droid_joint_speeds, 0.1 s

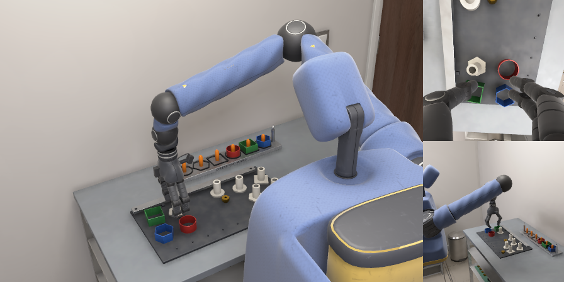R joints 113 1 -106 102 -70 19 4, 629 208 897, 0 0 -100, -99 -13 0, 64, tips 0 -44 177, 15 43 178, -15 43 178. Torso joints 562. Base. Camera -563 487 1822, 82 -29 -50, -36 -93 -6

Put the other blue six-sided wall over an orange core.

[-0.05, -0.24, 0.07, 0.01, 0.02, -0.06, 0.26, 0.58, 0.000, 0.000, 0.000, 0.000, 0.000, 0.000, 0.000, 0.000, 0.000, -0.003, 0.000, 0.000, 0.00]
